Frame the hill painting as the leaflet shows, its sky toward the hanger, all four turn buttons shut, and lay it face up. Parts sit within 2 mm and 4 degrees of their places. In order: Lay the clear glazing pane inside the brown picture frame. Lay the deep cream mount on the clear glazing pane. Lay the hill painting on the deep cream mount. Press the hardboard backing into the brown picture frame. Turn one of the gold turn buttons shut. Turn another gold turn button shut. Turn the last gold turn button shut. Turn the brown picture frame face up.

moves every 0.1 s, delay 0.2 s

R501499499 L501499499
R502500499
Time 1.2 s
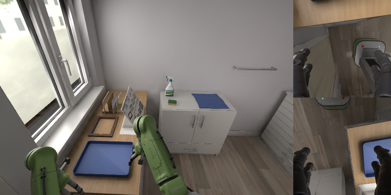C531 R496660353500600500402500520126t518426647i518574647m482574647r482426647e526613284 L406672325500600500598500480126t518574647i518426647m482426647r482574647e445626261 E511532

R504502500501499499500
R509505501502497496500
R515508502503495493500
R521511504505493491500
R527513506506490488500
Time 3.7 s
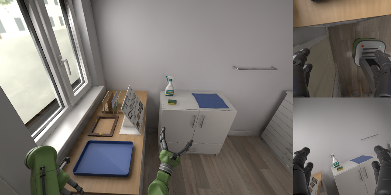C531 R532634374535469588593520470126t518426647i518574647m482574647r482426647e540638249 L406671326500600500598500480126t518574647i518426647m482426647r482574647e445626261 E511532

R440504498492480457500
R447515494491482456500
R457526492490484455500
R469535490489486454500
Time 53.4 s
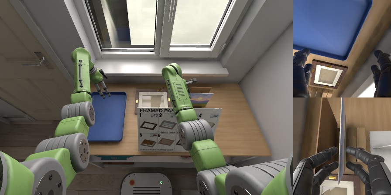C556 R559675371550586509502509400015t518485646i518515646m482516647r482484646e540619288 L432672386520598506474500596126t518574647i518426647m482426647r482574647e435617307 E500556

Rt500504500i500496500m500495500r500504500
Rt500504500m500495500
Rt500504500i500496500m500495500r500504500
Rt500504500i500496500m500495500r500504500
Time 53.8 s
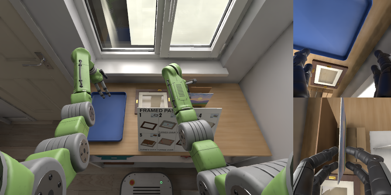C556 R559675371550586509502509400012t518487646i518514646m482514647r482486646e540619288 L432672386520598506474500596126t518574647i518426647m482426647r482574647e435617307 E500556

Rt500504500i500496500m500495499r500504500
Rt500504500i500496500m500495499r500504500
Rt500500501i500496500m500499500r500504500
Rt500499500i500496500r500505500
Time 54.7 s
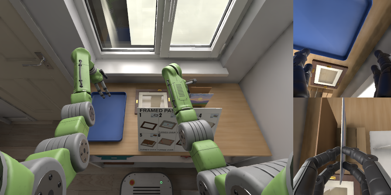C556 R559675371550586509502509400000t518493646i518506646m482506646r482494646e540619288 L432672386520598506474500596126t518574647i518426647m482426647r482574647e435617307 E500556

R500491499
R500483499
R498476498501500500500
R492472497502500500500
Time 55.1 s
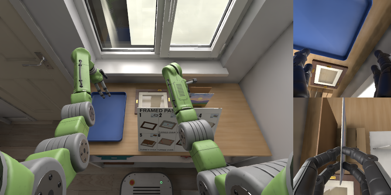C556 R559673371550586509502509400000t518494646i518505645m482506646r482494646e540619288 L432672386520598506474500596126t518574647i518426647m482426647r482574647e435617307 E500556

R483472495502500500500
R471478492503500500500
R460485490505500500500e486501493 Le500497502
R452493488506500499500
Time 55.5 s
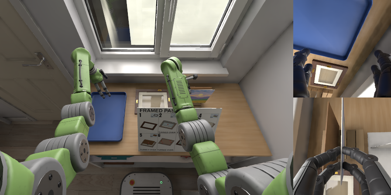C556 R556663370550586511503511401000t518494646i518506645m482506646r482494646e538616287 L432672386520598506474500596126t518574647i518426647m482426647r482574647e435617307 E500556

R448497488507500499500
R446499488507501500500
R447499488507501500500
R447499489508500500500
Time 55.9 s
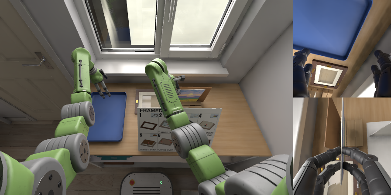C556 R537659366551584519503520402000t518494646i518506645m482506646r482494646e532617283 L432672386520598506474500596126t518574647i518426647m482426647r482574647e435616307 E500556

R448499492510500500500
R449500497512500500500
R452502501515500500500
R461509504517499500500
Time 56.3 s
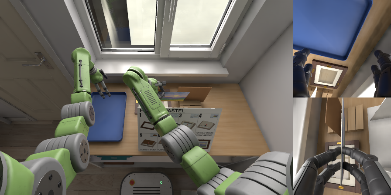C556 R514659363552581528502532405000t518494646i518506645m482506646r482494646e523616280 L432672386520598506474500596126t518574647i518426647m482426647r482574647e435616307 E500556

R471518506519499500500
R482529507519500499500
R491535506519500499500
R496537505518499500500
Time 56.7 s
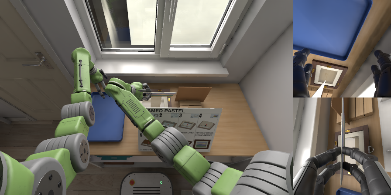C556 R496664366553570548503555417000t518494645i518506645m482506646r482494646e515620278 L432672386520598506474500596126t518574647i518426647m482426647r482574647e435616307 E500556

R499534504516499500500
R500525503511499500500
R501516502507499500500
R502508500504499500500
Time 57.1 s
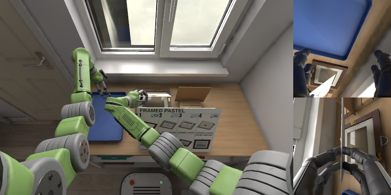C556 R494677369554557562503572430000t518494645i518506645m482506646r482494646e514625276 L432672386520598506474500596126t518574647i518426647m482426647r482574647e435616307 E500556

hold
hold
hold
hold
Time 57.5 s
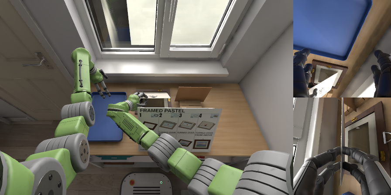C556 R494681369553553566504576435000t518494645i518506645m482506646r482494646e514626276 L432672386520598506474500596126t518574647i518426647m482426647r482574647e435616307 E500556

hold
R501499500
R502499500
hold
hold
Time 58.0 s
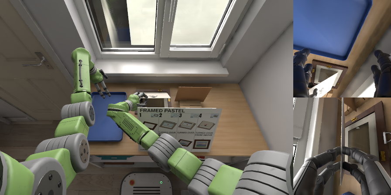C556 R494681370553553566504576435000t518494645i518506645m482506646r482494646e514626276 L432672386520598506474500596126t518574647i518426647m482426647r482574647e435616307 E500556

hold
R502506507502500499500
R503511515503500498500
R503513513
R501510506
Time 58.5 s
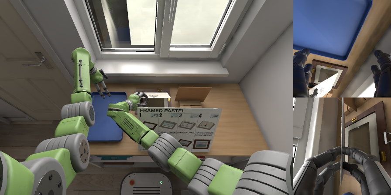C556 R494682371554552566505577436000t518494645i518506645m482506646r482494646e513626277 L432672387520598506474500596126t518574647i518426647m482426647r482574647e435616307 E500556

R501508500501499500500
R500504499
R499502499
R496499500
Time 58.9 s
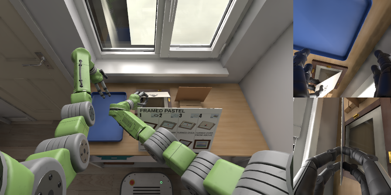C556 R495687375554550567506578437000t518494645i518506645m482506646r482494646e511625281 L432673386520598506474500596126t518574647i518426647m482426647r482574647e435616306 E500556

R498500500500500502500
R501500500500500503500t500518490i500474484m500473484r500526484
R505501501500500503500t500506497i500490496m500490496r500510496
R505500501500500503500t500499500i500501500m500501500r500499500
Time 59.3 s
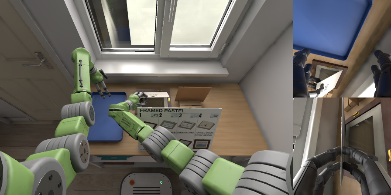C556 R494687375554550568506578438000t518494645i518506645m482506646r482494646e509624282 L432672386520598506474500596126t518574647i518426647m482426647r482574647e435616307 E500556

R504499501t500499500m500501500
R502498501t500499500i500501500m500501500r500499500
R502498501t500498500i500502500m500501500r500499500
R502497501t500494500i500506500m500506500r500494500
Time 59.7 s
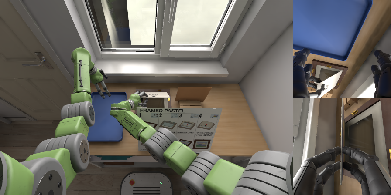C556 R495688376552552568502578438000t518492646i518508646m482508646r482492646e511625281 L432672386520598506474500596126t518574647i518426647m482426647r482574647e435616307 E500556

R502493498499500501500t500493500i500507500m500508500r500493500
R502489493499501502500t500495500m500506500
R501488489
R501489488
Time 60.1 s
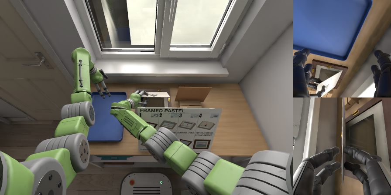C556 R495686376551553567502578437012t518486646i518514646m482514646r482487646e513625280 L432673386520598506474500596126t518574647i518426647m482426647r482574647e435616307 E500556

R501493490500500500500
R501499492
R501508490499500500500
R500513488498500500500
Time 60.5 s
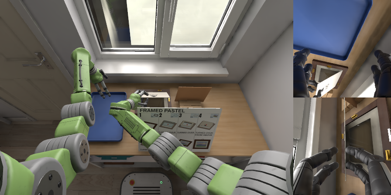C556 R495682373551554567501578437015t518485646i518515646m482516647r482485646e514626277 L432672386520598506474500596126t518574647i518426647m482426647r482574647e435616307 E500556

R501516488497500500500
R502516489496500500500
R501517490495500500500
R501516491495501500500
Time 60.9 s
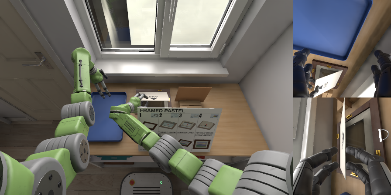C556 R495687368551556566501576435015t518484646i518515646m482516647r482485646e515628275 L432672386520598506474500596126t518574647i518426647m482426647r482574647e435616307 E500556

R500513493495501500500
R501511495495501500500
R500509496495500500500
R501510496494501499500
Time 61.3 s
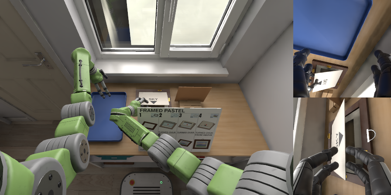C556 R495694365552560561501571430015t518485646i518515646m482516647r482485646e513628276 L432672386520598506474500596126t518574647i518426647m482426647r482574647e435616307 E500556

R501508497493501499500
R501507498492501499500
R501505499492500500500
R501502499493500500500
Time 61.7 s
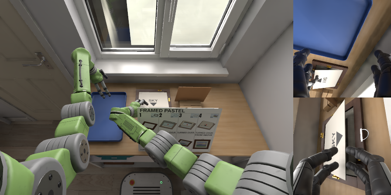C556 R495699364553565554501564423015t518484646i518515646m482516647r482485646e510625281 L432672386520598506474500596126t518574647i518426647m482426647r482574647e435616307 E500556

R501499497495500500500
R501498494
R501498490
R501497488
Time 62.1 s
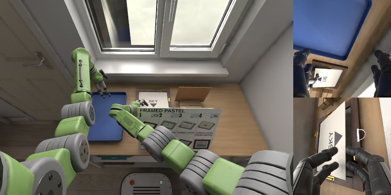C556 R495700363554569549501557418015t518484646i518515646m482516647r482485646e510623282 L432672386520598506474500596126t518574647i518426647m482426647r482574647e435616307 E500556

R501491487
R501487487500500501500
R501490492
hold
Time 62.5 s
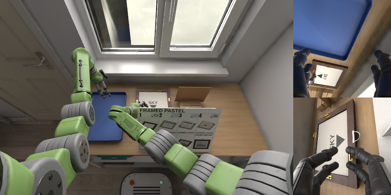C556 R495699359554569548501557418015t518484646i518515646m482516646r482485646e512625278 L432672386520598506474500596126t518574647i518426647m482426647r482574647e435616307 E500556

R501499499
hold
R501499499
R501494502499500500500
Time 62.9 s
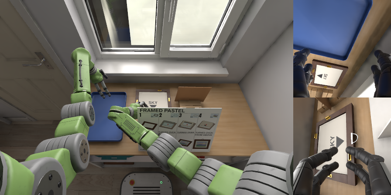C556 R494697357553570548500557418015t518484646i518515646m482516646r482485646e513626276 L432672387520598506474500596126t518574647i518426647m482426647r482574647e435616307 E500556

R501487506497500500500
R502477512494500501500
R503470516491501501500
R509464520489501501500
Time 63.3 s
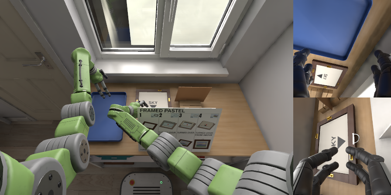C556 R495694359553570547501555417015t518484646i518515646m482516646r482485646e513625277 L432672386520598506474500596126t518574647i518426647m482426647r482574647e435616307 E500556

R517463521487501500500
R528466519486501501500
R537470516487501501500
R544474513487500501500
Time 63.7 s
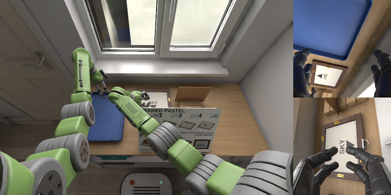C556 R498681366553577535499542409015t518484646i518515646m482516646r482485646e513617285 L432672386520598506474500596126t518574647i518426647m482426647r482574647e435616307 E500556

R548477512487500500500
R549478512487501500500
R549478513487501500500
R550481512488501501500
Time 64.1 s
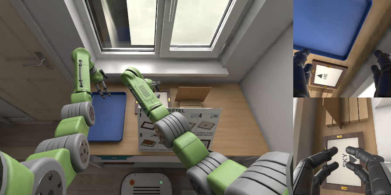C556 R517669373551584518498522402015t518484646i518515646m482516646r482485646e522610294 L432672386520598506474500596126t518574647i518426647m482426647r482574647e435616307 E500556

R551484511490501501500
R552490509493500500500
R552495507495500500500
R548499505496500500500
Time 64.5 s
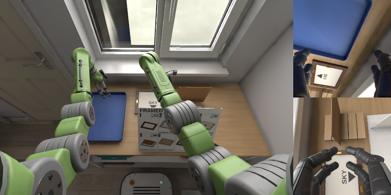C556 R535663377550586504497507400015t518484646i518515646m482516646r482485646e528605300 L432672386520598506474500596126t518574647i518426647m482426647r482574647e435616307 E500556

R541500504
R529501503
R519501501500500499500
R509500500
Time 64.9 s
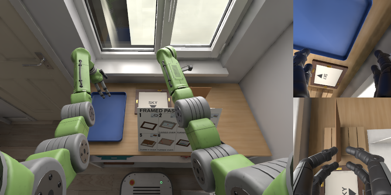C556 R554662380550587499497501400015t518484646i518515646m482516646r482485646e536604303 L432672386520598506474500596126t518574647i518426647m482426647r482574647e435616307 E500556

hold
hold
hold
hold
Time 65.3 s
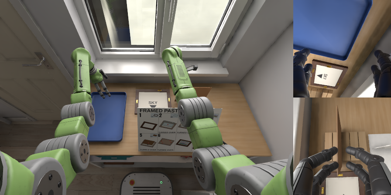C556 R559663380550586499497500400015t518484646i518515646m482516646r482485646e538605304 L432672386520598506474500596126t518574647i518426647m482426647r482574647e435616307 E500556

hold
R500499498
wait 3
R501505503
R501512508499500501500
R501522508
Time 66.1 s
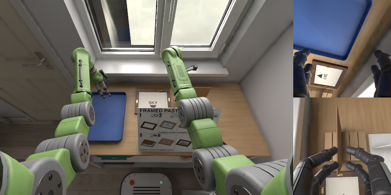C556 R559662380550586499497501400015t518484646i518515646m482516646r482485646e538605303 L432672386520598506474500596126t518574647i518426647m482426647r482574647e435616307 E500556

R501529504
R501527500
R500517498
R500508497
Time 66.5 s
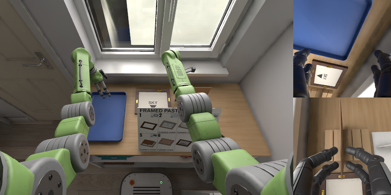C556 R559671383550587498497499400015t518484646i518515646m482516646r482485646e538605308 L432672386520598506474500596126t518574647i518426647m482426647r482574647e435616306 E500556

hold
hold
Rt500502500i500498500m500497500r500502500
Rt500504500i500496500m500495500r500505500
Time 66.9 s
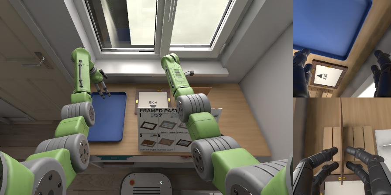C556 R559676383550587498497500400015t518484646i518515646m482516646r482485646e538607308 L432672386520598506474500596126t518574647i518426647m482426647r482574647e435616307 E500556

hold
Rt500504500i500496500m500495500r500505500
Rt500504500i500496500m500495500r500505500
Ri500496500m500495500r500505500
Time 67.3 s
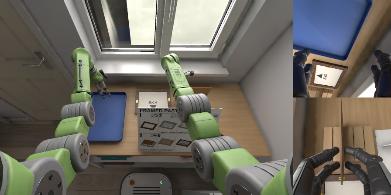C556 R559676383550587498497500400009t518488646i518512646m482512647r482488647e538607308 L432672386520598506474500596126t518574647i518426647m482426647r482574647e435616306 E500556

Rt500504500i500496500m500495500r500505500
Rt500500501i500496501m500500499r500501500
Rt500503499i500494498m500492497r500507497
Rt500513493i500480489m500478488r500521488
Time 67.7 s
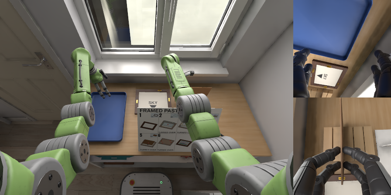C556 R559676383550587498497500400001t518491646i518509647m482509647r482492647e538607308 L432672386520598506474500596126t518574647i518426647m482426647r482574647e435616307 E500556

Rt500523486i500469479m500467479r500533478
Rt500525484i500466476m500464475r500537474
R500498499t500524485i500467477m500465476r500536475
R500495499
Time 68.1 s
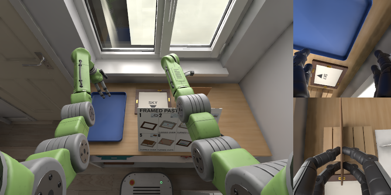C556 R559676383550587498497500400000t518493646i518506646m482506646r482494646e538607308 L432672386520598506474500596126t518574647i518426647m482426647r482574647e435616306 E500556

R500491499r500535476
R500484498
R498478498501500500500
R491474497503500500500
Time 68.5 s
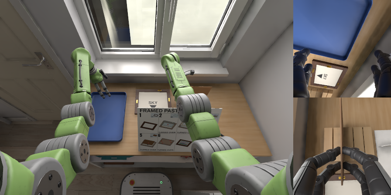C556 R559673383550587498497500400000t518493645i518506646m482506646r482494646e538606308 L432672386520598506474500596126t518574647i518426647m482426647r482574647e435616306 E500556

R483474496505500500500
R471479495508500499500
R461486495511500499500e483509484
R453493494514500499500
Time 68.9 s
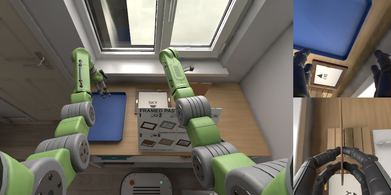C556 R552663383550587505497507400000t518493645i518506646m482506646r482494646e535605303 L432672386520598506474500596126t518574647i518426647m482426647r482574647e434616306 E500556

R449496493515500499500
R448498493515500499500
R448500493515499499500
R449502493516499499500
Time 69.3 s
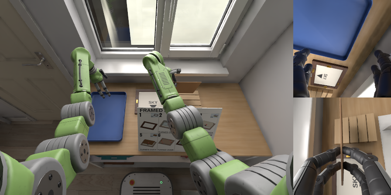C556 R532660381551583523498528404000t518493645i518506646m482506646r482494646e527610294 L432672386520598506474500596126t518574647i518426647m482426647r482574647e435616307 E500556

R450505492516500499500
R455513489517500499500
R460519487517499499500
R467528483518499499500
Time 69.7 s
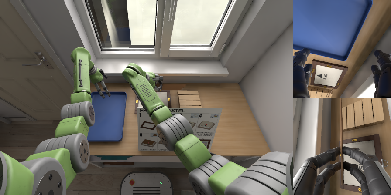C556 R511663379553574541499549413000t518493645i518506646m482506646r482494646e519615287 L432672386520598506474500596126t518574647i518426647m482426647r482574647e435616307 E500556

R472533480518499499500
R477534480516499499500
R481529483514499499500
R487522487511499500500
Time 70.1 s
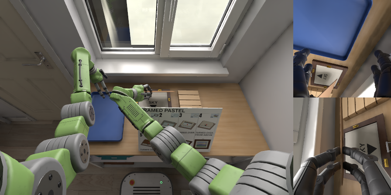C556 R499674374553563557501567426000t518493645i518506646m482506646r482494646e516621281 L432672386520598506474500596126t518574647i518426647m482426647r482574647e435616307 E500556

R492514491507499500500
R497506496
R500501498
hold
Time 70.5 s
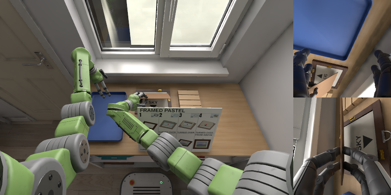C556 R494682370553554565502576435000t518493645i518506646m482506646r482494646e513625277 L432672386520598506474500596126t518574647i518426647m482426647r482574647e435616307 E500556

Ri500466476m500466477
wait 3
R502499500
R502499500501500500500
hold
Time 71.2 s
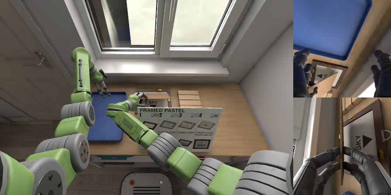C556 R494682370553554565502576435000t518493645i518506646m482506646r482494646e513625277 L432672386520598506474500596126t518574647i518426647m482426647r482574647e435616307 E500556

hold
hold
R502506507502499499500
R503512514504499499500
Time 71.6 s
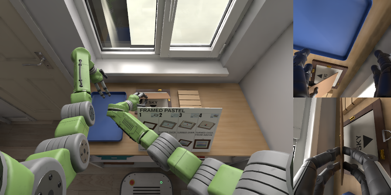C556 R494682370553554565502577436000t518493645i518506646m482506646r482494646e513626277 L432672386520598506474500596126t518574647i518426647m482426647r482574647e435616307 E500556

R503512512
R501508506502500500500
R501505501
R500503499
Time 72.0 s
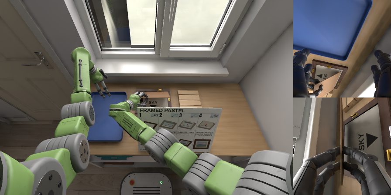C556 R494686374553551568503579438000t518493645i518506646m482506646r482494646e511625280 L432672386520598506474500596126t518574647i518426647m482426647r482574647e435616307 E500556

R499501499
R497500500
R498499500500499501500
R501500500500500502500t500518490i500473483m500473485r500528484
